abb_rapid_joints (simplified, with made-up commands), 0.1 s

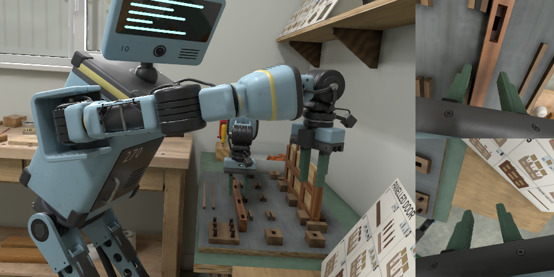R joints 131 18 -89 53 97 -101 -19, 646 -178 271, 0 0 -100, 82 -57 0, 35. L joints 121 59 -108 133 -99 78 5, 371 242 68, 0 0 -100, -94 -35 0, 40. Torso joints 391. Base. Camera 700 -1040 504, -33 93 -18, 94 35 6
T_ROB_R: MoveAbsJ [130.9,18.2,-88.9,53.0,96.6,-101.4,-19.4], v10, fine, tool0;
T_ROB_R: g_MoveTo 35.3;
T_ROB_L: MoveAbsJ [121.5,58.9,-107.8,133.0,-99.1,78.2,5.3], v10, fine, tool0;
T_ROB_L: g_MoveTo 40.0;
Set_torso [391.1];
Set_base [0.0,0.0,0.0];

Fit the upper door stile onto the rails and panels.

T_ROB_L: MoveAbsJ [119.2,58.4,-108.7,132.2,-101.8,76.7,5.6], v100, fine, tool0;
T_ROB_L: g_MoveTo 0.0;
